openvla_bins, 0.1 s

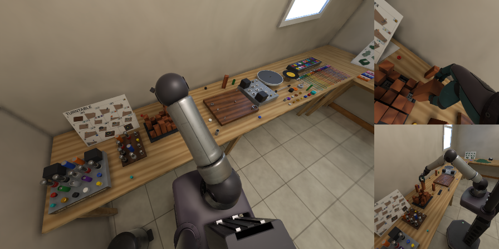R -160 -194 918, 1 57 82, -47 -72 51, 35, tips 15 20 124, 24 69 125, 6 70 125, -10 43 56, -22 42 51. Base. Camera 925, 0 -58 -82

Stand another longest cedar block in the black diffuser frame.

128 131 132 130 127 129 54 128 128 128 128 128 128 128 128 128 128 128 128 128 128 128 128 128 128
